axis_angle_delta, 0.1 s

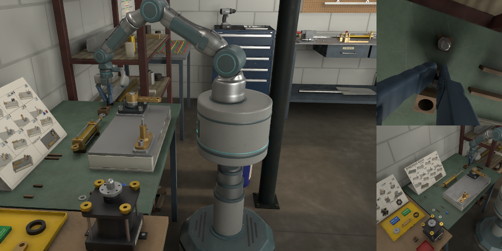R 669 -171 860, -1 0 -100, -100 -3 1, 7. Base. Camera 56 1380 1441, 11 -91 -41, -99 -12 0

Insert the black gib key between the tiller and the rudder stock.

position: -1.0 0.8 3.3; rotation: 0.09 0.02 -1.00 3.5; gripper: 0.0
base: 0.0 0.0 0.0
